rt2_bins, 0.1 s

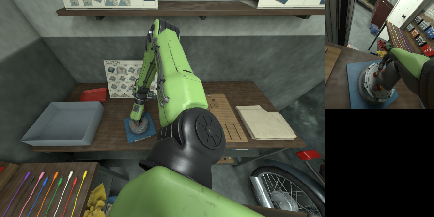R 354 -341 93, 1 -2 -100, -2 100 -2, 0, tips 17 36 107, 21 55 108, 6 45 70, -10 42 62. Base. Head -66 52. Camera 80 -69 694, 25 -56 -79, -91 -41 0

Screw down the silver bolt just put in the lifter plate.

0 128 128 127 129 129 128 255 128 125 129 128 131 129 128 128 128 128 128 128 128 128 128 128 128
